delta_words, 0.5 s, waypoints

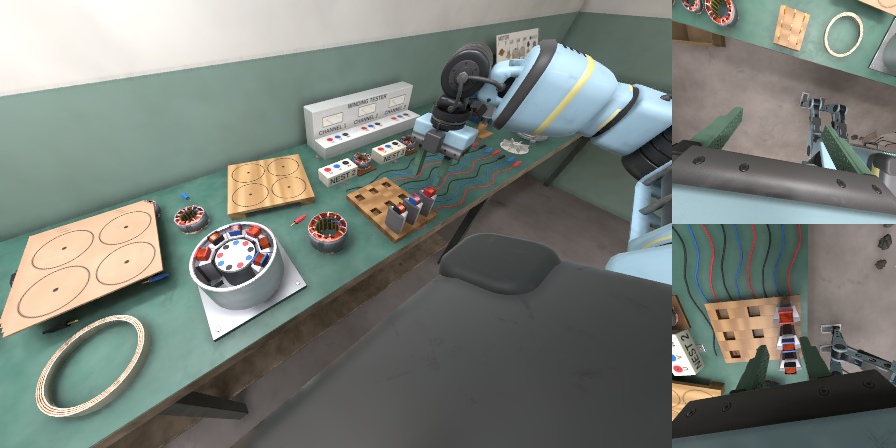R 215 315 439, -1 100 0, 68 1 -73, 44. L -438 31 -212, 0 100 0, 81 0 59, 110. Base. Head -36 48. Camera 464, 0 74 67, 100 0 0

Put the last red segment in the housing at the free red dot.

R right 27 down 20 away 11 cw 8 tipright 1 L right 0 B500500500
